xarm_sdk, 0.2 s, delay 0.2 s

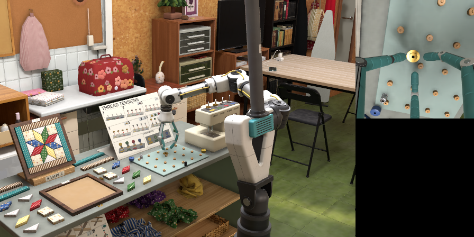R 678 -143 814, 0 0 -100, -97 25 0, 38, tips 0 -25 200, 22 13 199, -22 13 200. Base. Camera -893 1389 1717, 66 -68 -32, -71 -70 1
arm.set_servo_cartesian([678.3, -142.8, 814.4, 179.8, -0.1, -104.6])
arm.set_gripper_position(182)
arm.move_thumb(0.0, -24.8, 199.8)
arm.move_index(21.6, 12.8, 199.4)
arm.move_middle(-22.0, 13.0, 199.6)
base.move(0.0, 0.0, 0.0)

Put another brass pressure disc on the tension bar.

arm.set_servo_cartesian([681.6, -143.3, 787.3, 179.8, -0.1, -104.6])
arm.set_gripper_position(183)
arm.move_thumb(0.0, -25.2, 199.5)
arm.move_index(21.6, 12.5, 199.3)
arm.move_middle(-22.9, 13.8, 200.2)
